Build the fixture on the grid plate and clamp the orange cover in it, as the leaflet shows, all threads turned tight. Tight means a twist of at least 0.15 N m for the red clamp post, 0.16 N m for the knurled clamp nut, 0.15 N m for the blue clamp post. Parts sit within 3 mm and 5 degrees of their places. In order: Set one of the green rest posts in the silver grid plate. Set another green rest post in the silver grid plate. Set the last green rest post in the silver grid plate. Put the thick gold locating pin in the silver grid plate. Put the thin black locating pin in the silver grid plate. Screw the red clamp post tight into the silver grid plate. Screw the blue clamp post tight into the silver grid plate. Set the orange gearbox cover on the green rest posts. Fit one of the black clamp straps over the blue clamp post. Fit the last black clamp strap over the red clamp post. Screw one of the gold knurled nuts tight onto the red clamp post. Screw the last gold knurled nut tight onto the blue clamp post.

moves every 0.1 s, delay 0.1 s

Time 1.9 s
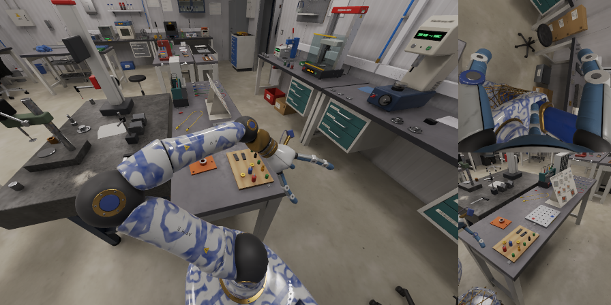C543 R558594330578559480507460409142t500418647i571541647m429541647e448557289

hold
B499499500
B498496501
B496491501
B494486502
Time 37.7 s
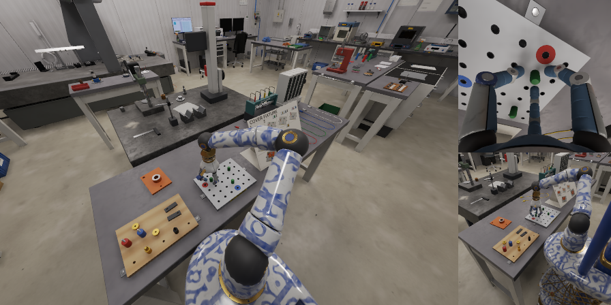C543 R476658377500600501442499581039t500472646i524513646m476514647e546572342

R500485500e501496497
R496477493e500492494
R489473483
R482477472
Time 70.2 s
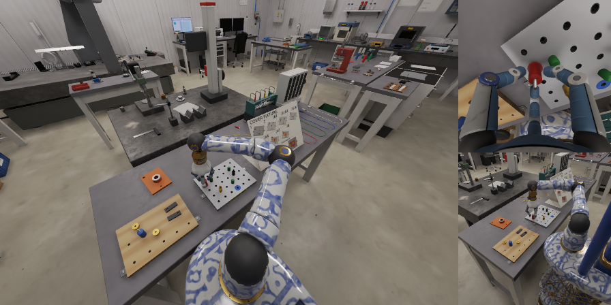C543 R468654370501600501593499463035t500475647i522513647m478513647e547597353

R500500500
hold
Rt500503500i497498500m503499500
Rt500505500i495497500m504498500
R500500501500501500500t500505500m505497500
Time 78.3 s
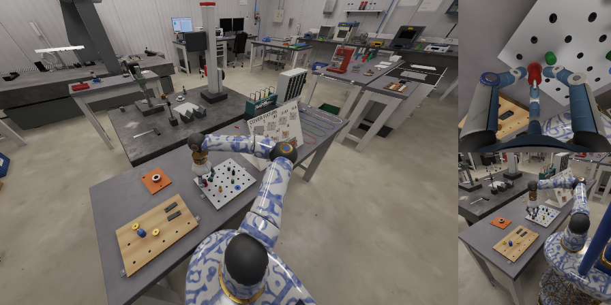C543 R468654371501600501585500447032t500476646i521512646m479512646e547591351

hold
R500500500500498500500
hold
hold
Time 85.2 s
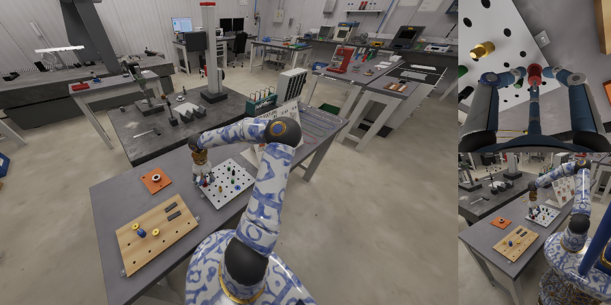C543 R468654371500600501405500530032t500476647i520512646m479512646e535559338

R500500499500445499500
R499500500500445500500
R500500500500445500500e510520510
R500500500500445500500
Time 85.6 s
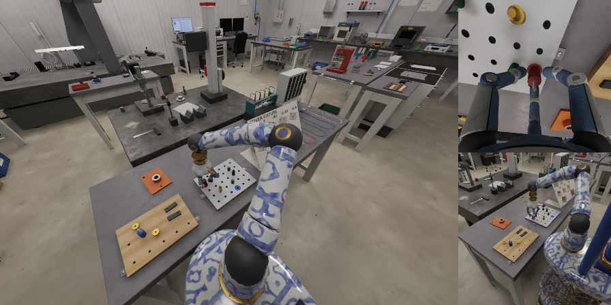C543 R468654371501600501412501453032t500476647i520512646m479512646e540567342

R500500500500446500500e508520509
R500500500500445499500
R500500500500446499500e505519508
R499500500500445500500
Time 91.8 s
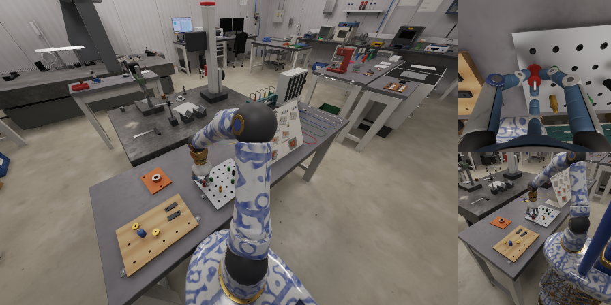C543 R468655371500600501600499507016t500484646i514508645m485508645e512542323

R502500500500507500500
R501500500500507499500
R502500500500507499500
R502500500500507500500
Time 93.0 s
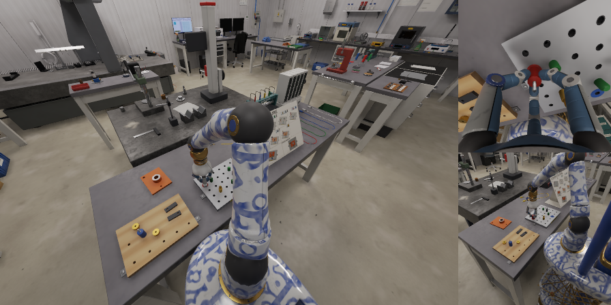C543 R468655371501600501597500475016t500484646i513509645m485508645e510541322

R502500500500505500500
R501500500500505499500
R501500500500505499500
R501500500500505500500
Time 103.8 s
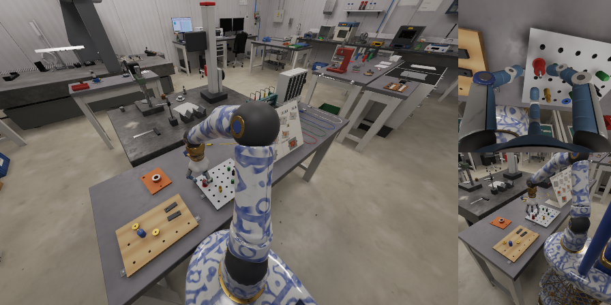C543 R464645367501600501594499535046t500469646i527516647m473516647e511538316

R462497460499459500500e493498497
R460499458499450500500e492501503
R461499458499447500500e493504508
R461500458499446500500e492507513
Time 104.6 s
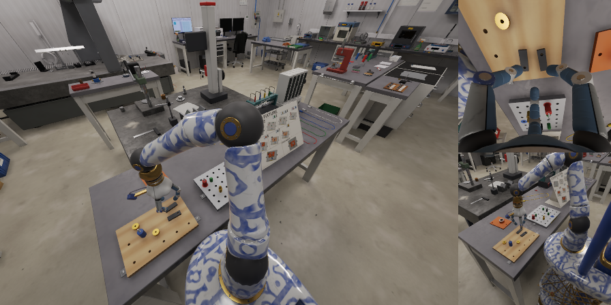C543 R432642334500600501487499599046t500469646i527516647m473516647e503540320

R461501459499452500500e468519520
R462504459499460500500e463519515
R469510467499473500500e466518510
R481519480499485501500e475515507
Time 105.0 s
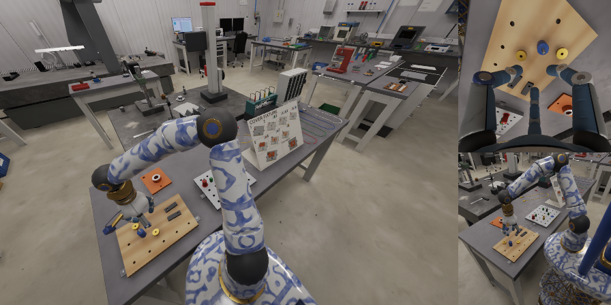C543 R416642316501600501428500569046t500469646i527516647m473516647e490548328

R492519491499494501500e486510505
R498510497e495504503
R500502499500500501500e500501501
hold
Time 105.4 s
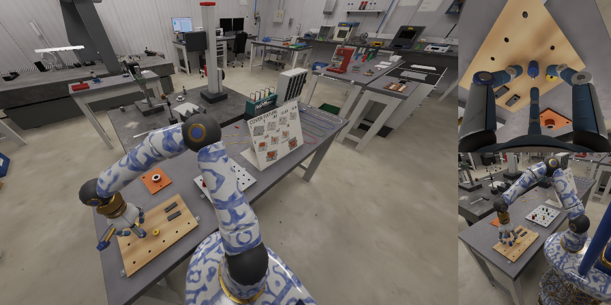C543 R410649311501600500419501558046t500469646i527516647m473516647e482553330

hold
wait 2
R500501501
hold
hold
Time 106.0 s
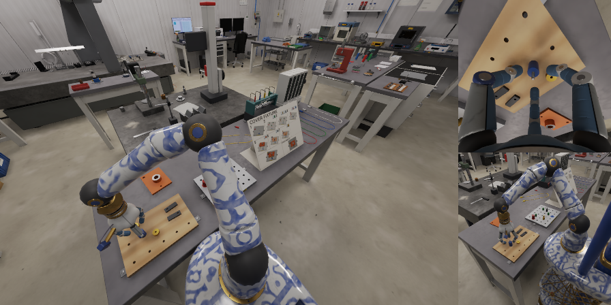C543 R410649311500600500419500558046t500469646i527516647m473516647e482553330

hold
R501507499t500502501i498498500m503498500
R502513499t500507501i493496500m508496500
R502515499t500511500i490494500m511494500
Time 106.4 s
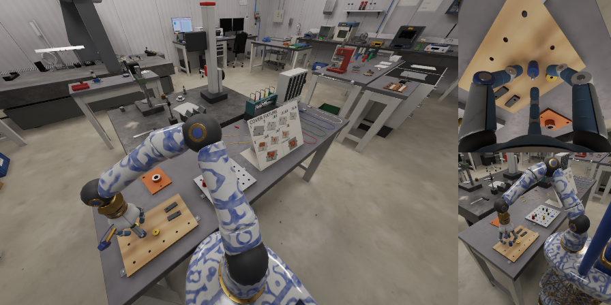C543 R410650311500600500419500558045t500469646i526515647m474515647e482553331

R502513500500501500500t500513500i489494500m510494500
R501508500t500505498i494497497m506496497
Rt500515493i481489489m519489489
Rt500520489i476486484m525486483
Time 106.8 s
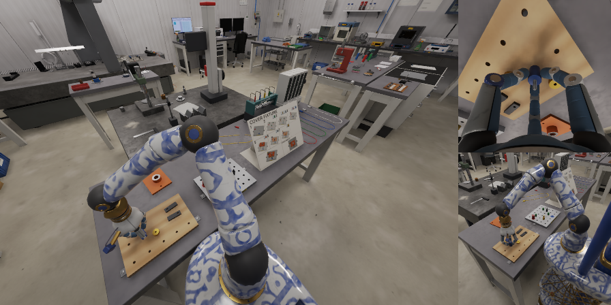C543 R411655311500600500419500559022t500481647i516510647m484509647e480554331

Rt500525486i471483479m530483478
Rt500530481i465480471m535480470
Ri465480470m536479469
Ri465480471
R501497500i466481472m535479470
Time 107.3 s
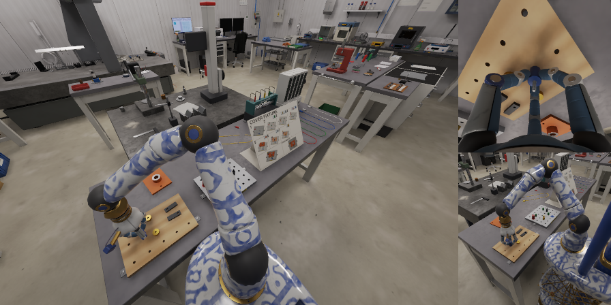C543 R411655311500600500419500559017t500484645i514508644m486508645e480554331

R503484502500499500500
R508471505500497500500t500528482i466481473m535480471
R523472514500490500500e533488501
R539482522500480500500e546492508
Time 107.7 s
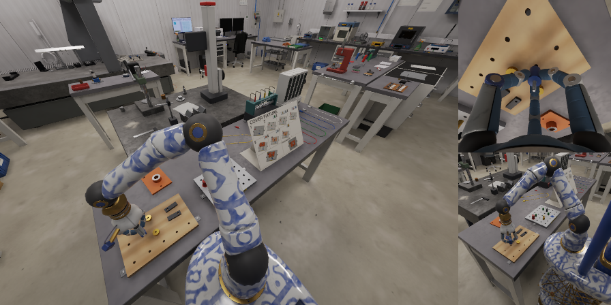C543 R413649311500600500418500557017t500484645i514508644m486508645e484551330

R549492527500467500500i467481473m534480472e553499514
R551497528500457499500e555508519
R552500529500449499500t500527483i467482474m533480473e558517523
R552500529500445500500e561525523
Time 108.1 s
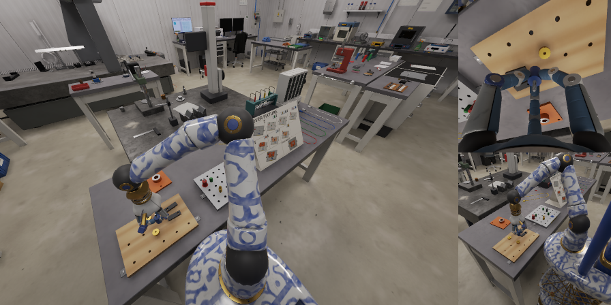C543 R431644322500600500402500518017t500484645i514508645m486508645e505551335

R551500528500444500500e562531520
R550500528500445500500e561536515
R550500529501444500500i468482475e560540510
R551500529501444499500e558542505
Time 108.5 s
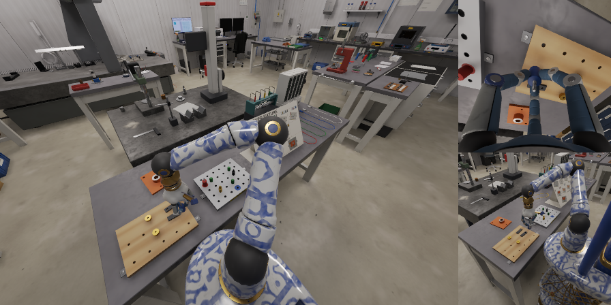C543 R452644333499600500418499443017t500484645i514508645m486508645e532563343

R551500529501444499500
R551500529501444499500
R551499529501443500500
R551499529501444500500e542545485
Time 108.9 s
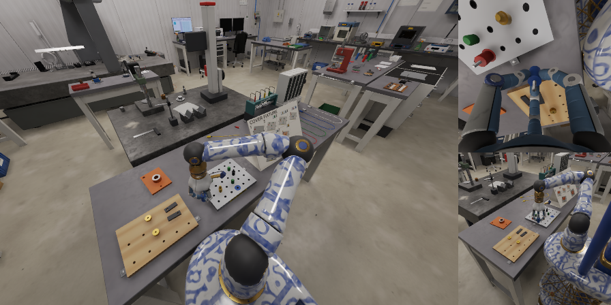C543 R474644345500600500483500401017t500484645i514508645m486508645e555581342

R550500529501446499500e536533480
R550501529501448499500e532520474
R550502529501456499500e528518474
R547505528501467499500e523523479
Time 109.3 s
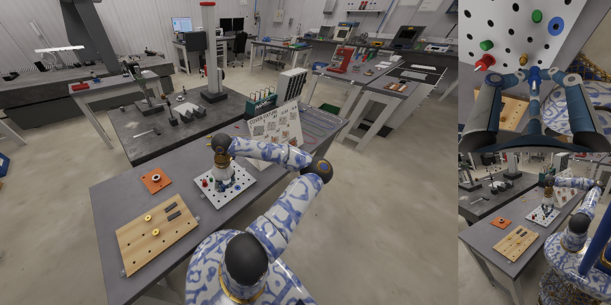C543 R495644357499600500557500418017t500484645i514508645m486508645e572595333

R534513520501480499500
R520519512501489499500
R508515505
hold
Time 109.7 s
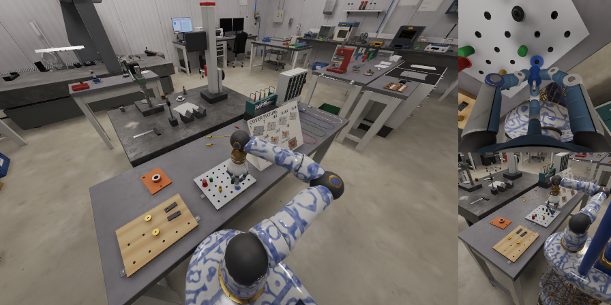C543 R510649365500600500581500441017t500484645i514508645m486508645e579603326

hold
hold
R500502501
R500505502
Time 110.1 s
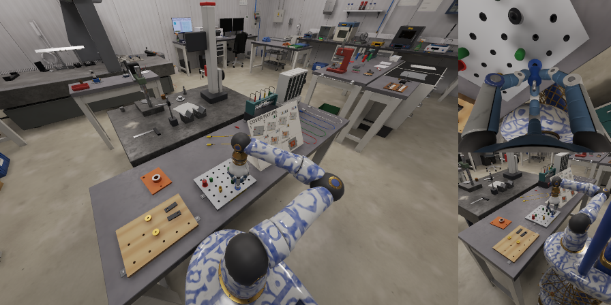C543 R510650366500600500582500442017t500484645i514508645m486508645e579604326

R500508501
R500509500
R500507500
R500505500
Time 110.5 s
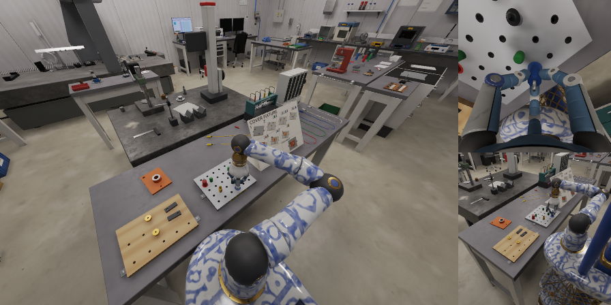C543 R510653366501600500581500442017t500484645i514508645m486508645e580606326

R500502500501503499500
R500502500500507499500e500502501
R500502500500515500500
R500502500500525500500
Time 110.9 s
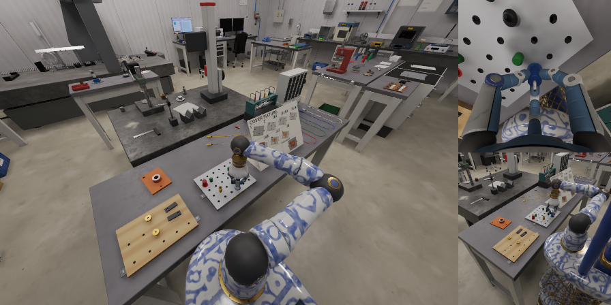C543 R511654366501600501579500438017t500484645i514508645m486509645e580606326

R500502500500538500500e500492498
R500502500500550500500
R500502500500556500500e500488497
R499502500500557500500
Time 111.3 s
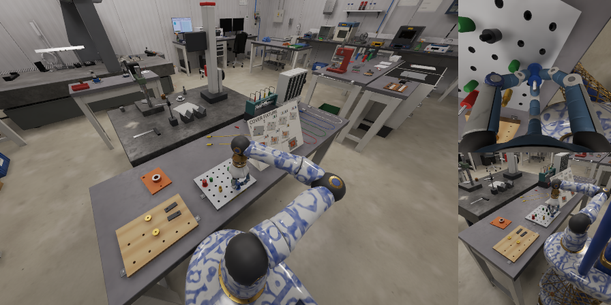C543 R510654366501600501539500408017t500484645i514508645m486509645e580602325

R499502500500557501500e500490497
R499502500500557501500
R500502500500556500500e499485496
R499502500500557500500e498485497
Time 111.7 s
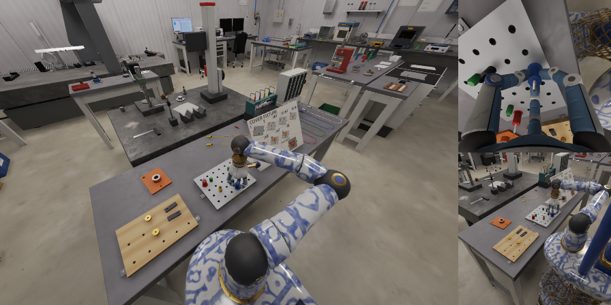C543 R510654366501600501460501408017t500484645i515508645m486509645e579597323

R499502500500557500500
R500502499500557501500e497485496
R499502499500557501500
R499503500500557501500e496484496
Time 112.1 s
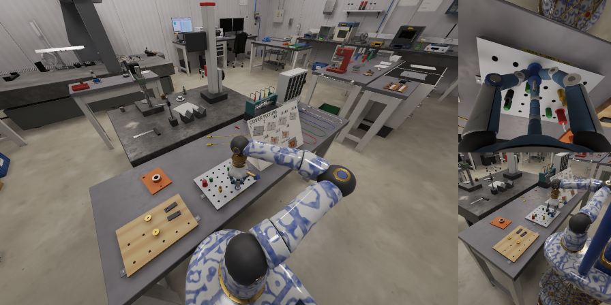C543 R511654366501600501406502466017t500484645i515508645m486509645e579590322

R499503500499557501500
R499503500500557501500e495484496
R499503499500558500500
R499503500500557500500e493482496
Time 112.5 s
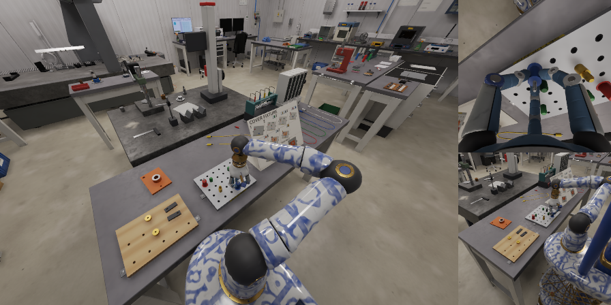C543 R510654366501600501411501545017t500484645i515508645m486509645e577582320

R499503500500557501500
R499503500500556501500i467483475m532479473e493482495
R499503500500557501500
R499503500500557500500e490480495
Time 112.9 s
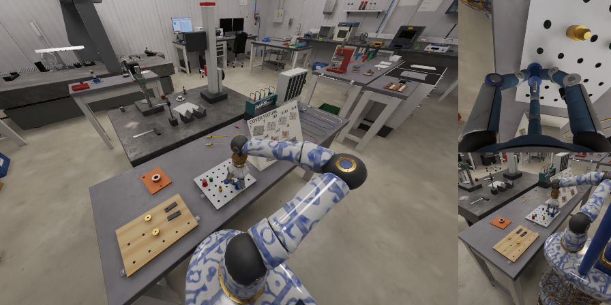C543 R510654366501600501471500596017t500484645i514508645m486509645e573574318

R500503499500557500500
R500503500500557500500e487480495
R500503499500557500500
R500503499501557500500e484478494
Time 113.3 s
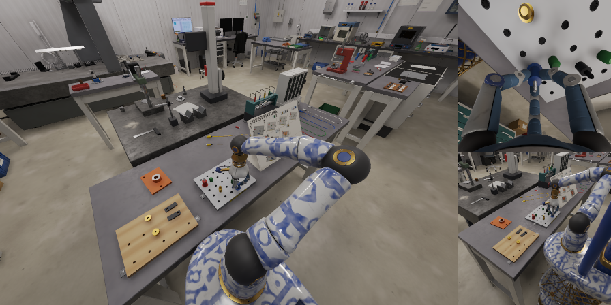C543 R510654366501600500550499587017t500484645i514508645m486508645e568565315

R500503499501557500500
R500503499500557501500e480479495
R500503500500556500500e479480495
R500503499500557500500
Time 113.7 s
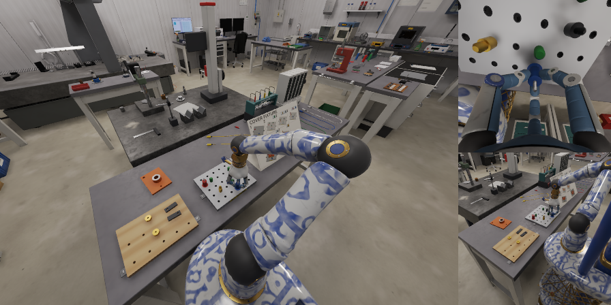C543 R510654366501600501597499524017t500484645i514508645m486509645e560555313

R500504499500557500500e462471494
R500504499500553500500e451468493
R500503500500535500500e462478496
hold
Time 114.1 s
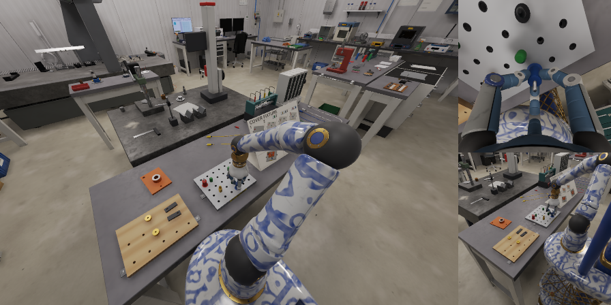C543 R510654366501600500585500448017t500484645i514508645m486508645e546544310

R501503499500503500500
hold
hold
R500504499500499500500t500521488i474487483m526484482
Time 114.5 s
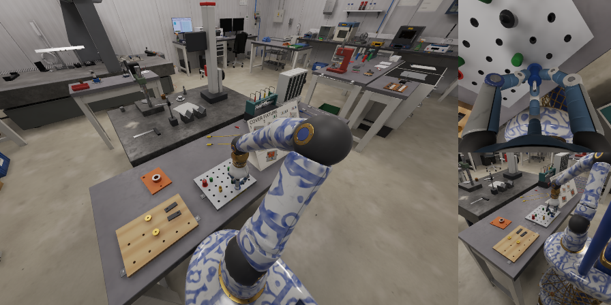C543 R510654366501600501578500438017t500484645i514508645m486508645e542542309

R500504499500497500500t500507497i490495496m510494496e496499502
R500503499500488499500t500499500i500500501m500500501e496499502
R500504499499477499500t500499500i501500500m499501500
R500504499499462500500t500499500i501501500
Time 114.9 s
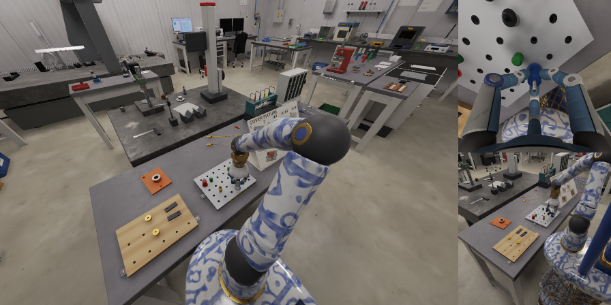C543 R510654366501600501582500443019t500482645i515509645m485508646e540541309

R500502500500450500500t500499500i501500499m499501499e522512504
R500500500500444500500t500497499i503501499m498502499
R500499500500443500500e527518504
R500499500500443500500m498501500
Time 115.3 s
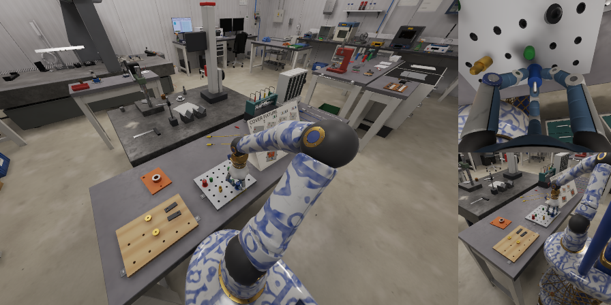C543 R510655366501600501600499495023t500480645i517510646m483509645e548546311

R500499500500444500500t500498501i502501501m497502501e526521505
R499500500499444500500t500498501i502501501
R500500500499443500500t500498501i502501501m497502501e523523507
R500500500500443500500t500498501i502501501m498501501e522523506
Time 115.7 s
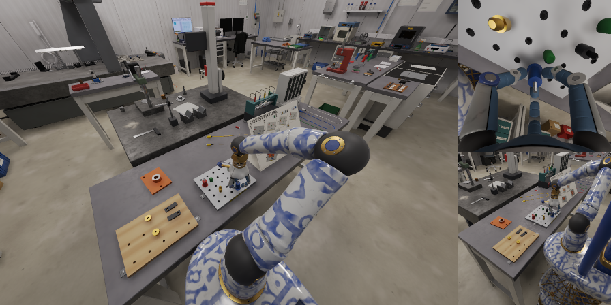C543 R510654366501600501572499569029t500477645i519511645m481511645e559554312

R500500500500444500500
R500500500500443499500e518524507
R500500500500443499500
R500500500500443500500e515524507
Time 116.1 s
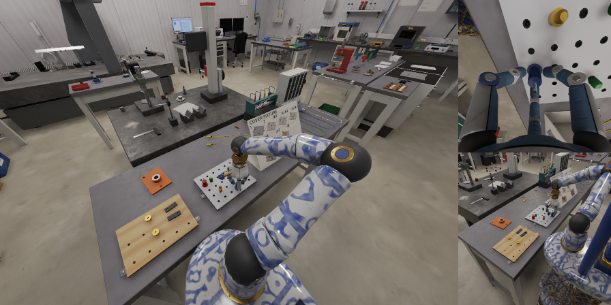C543 R511654366501600501489499599033t500475646i521512646m479513646e567563315

R499500500500444500500
R499500500500444500500e511523507
R500499500500444499500
R500499500500444499500e509522507
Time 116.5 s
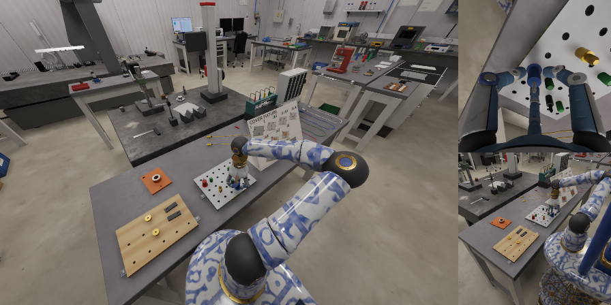C543 R510655366501600501420500560033t500475646i521512646m478513646e573573317

R500500500500443499500
R500500500500443500500e507522506
R500500500499443500500
R500500500500444499500e505520506
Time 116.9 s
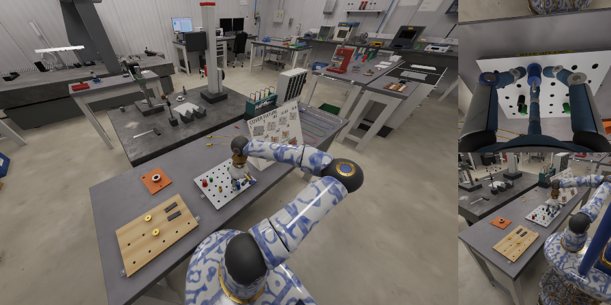C543 R510654366501600501402501482033t500475646i521512646m478513646e577582319

R499500500500444499500
R499500500500443500500e504518505
R500499500500443500500
R500499500500443499500e503518505
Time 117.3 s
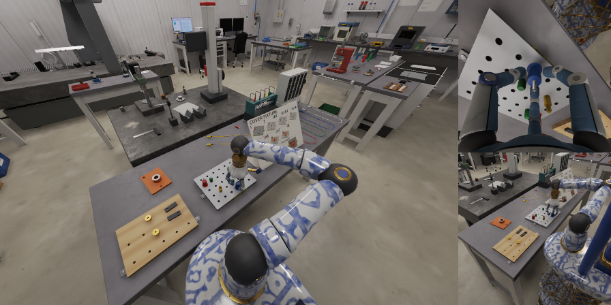C543 R510654366501600500445501416033t500475646i521512646m478513646e579590322

R500500500500443499500
R500500500500444500500
R500500500500444500500e502517504
R500499500500443500500
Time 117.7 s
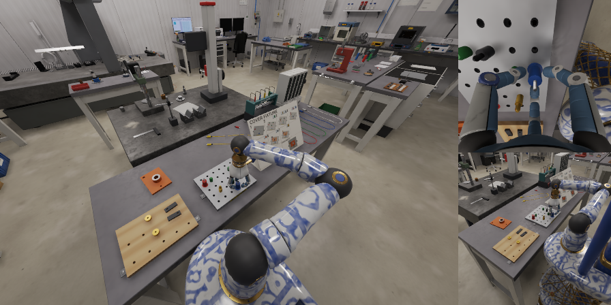C543 R510654366501600500514500401033t500475646i521512646m478513646e579596323

R500500500500447499500
R500500500500466499500e500509503
R500500500500486500500
hold
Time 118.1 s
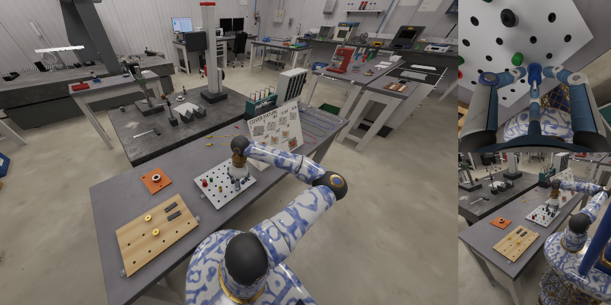C543 R511654366501600501580499440033t500475646i521512646m478512646e580602325

hold
R499499500500501500500t500502500i498499500m502499500
Rt500504500i496498500m504498500
R500499500500502500500
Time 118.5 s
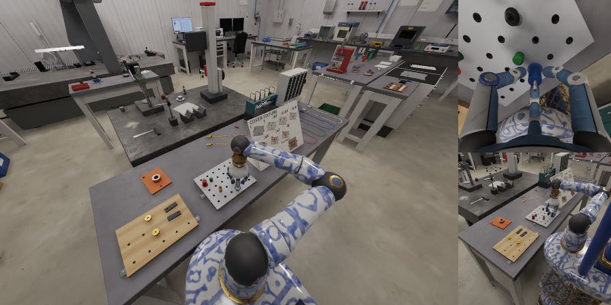C543 R510654366501600500581499442032t500476646i521512646m479512646e580602325

R500499500500503500500t500504500i496498500m504498500
R500499500500510500500t500504500i496498500m504497500
R500499500500520500500t500504500i496498500m504497500
R500499500500535500500t500501499i496498498m503498498e500489497
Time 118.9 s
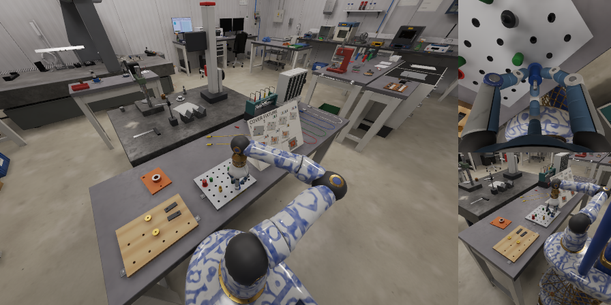C543 R510654366501600500575500434022t500481646i517510647m483510647e580601325

R500500500500547500500t500509495i486492492m514492492
R500500500500553500500t500516491i478488485m522487485e500487496
R500500499500555500500t500522488i471485479m528483480
R500499500501555500500t500525485i467483475m531481475e500486495
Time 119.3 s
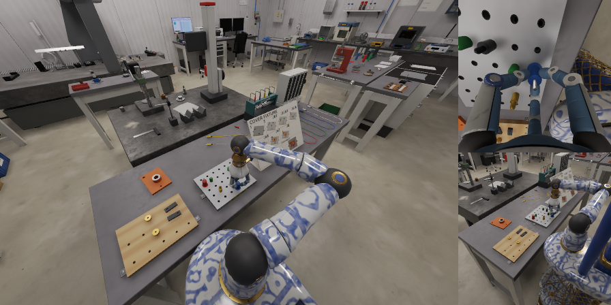C543 R510654366501600500517500401018t500483645i516507645m486509645e579596323

R500499500500555500500t500526484i466483473m532480473
R500499499500555501500e498483494
R499499499500555501500t500525484i467484474m531480474e497483495
R499499499500555500500t500524485
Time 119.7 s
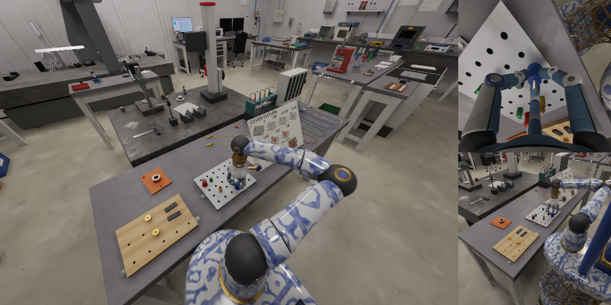C543 R511654366501600501442501418017t500484645i515507645m486509645e579590321

R499499499500556500500e495482496
R499499499500556500500i467485475m530481475
R500499499500555501500e494482494
R499499500500555500500
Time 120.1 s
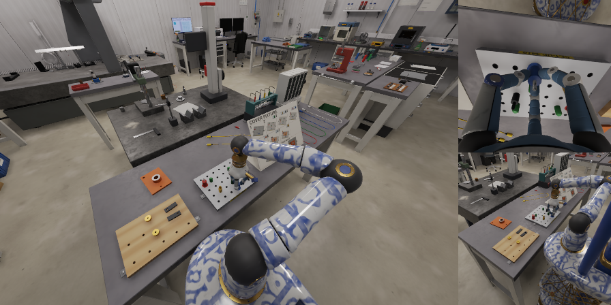C543 R510654366501600501401501485017t500484645i515507645m486508645e576582319

R499499500500554500500e492481495
R499499500500555500500
R499500499500555501500e491480494
R499500499500555500500
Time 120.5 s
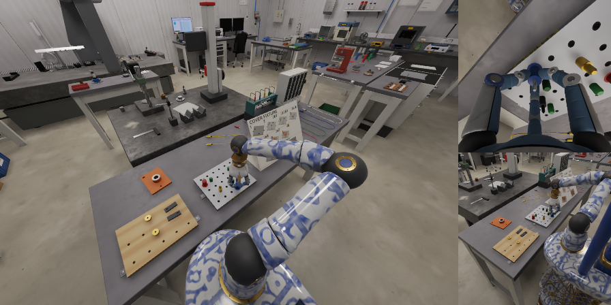C543 R510654366501600500414501551017t500484645i515507645m486508645e573573317

R500500500500555500500e488479494
R499500500501556500500
R500500500501556501500i467485475m531480474e486479493
R500500500500555501500
